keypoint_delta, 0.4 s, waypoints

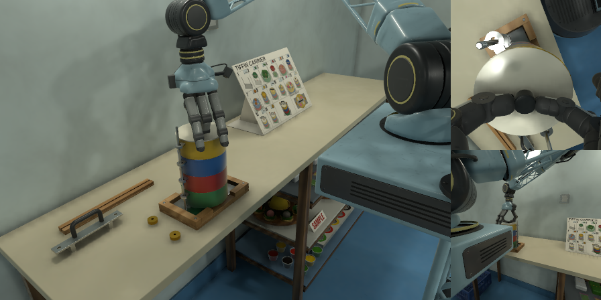R -82 365 856, 3 100 -5, 37 -5 -93, 22, tips 0 -25 157, 30 97 176, 0 20 159, -30 95 176. Base. Camera 592, -2 45 89, 100 4 0

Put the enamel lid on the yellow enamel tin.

R500500500502499496499500504t500499500i500500500m500500500r500500501 B500500500
